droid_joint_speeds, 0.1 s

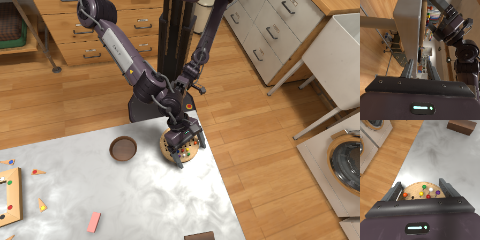R joints 44 -9 -68 55 -31 -33 -135, 514 260 881, 33 55 -77, 86 -50 0, 100. L joints -45 -9 -3 97 -13 36 -106, 354 126 868, 99 -11 0, 0 0 100, 36. Torso joints 824. Camera 751 205 1515, -48 -3 -88, -31 94 13

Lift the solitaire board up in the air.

[-0.23, 0.41, -0.07, 0.72, 0.00, -0.24, 0.13, 0.09, 0.07, -0.01, 0.02, -0.02, -0.01, -0.04, 0.01, 0.67, 0.002]
